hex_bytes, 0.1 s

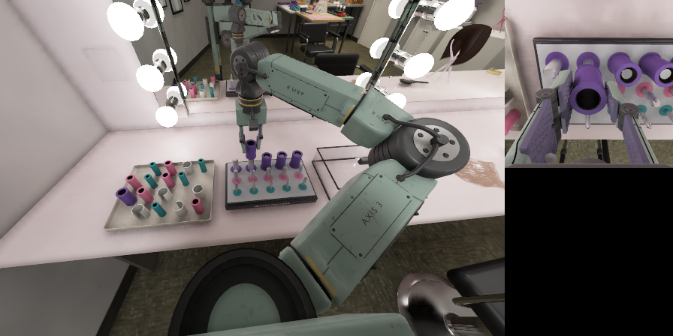R -4 374 433, 0 100 0, 99 0 10, 36. Base. Head -6 49. Camera 534, 0 75 66, 100 0 0

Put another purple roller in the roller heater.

8007FF841800800800BBF800800800800800
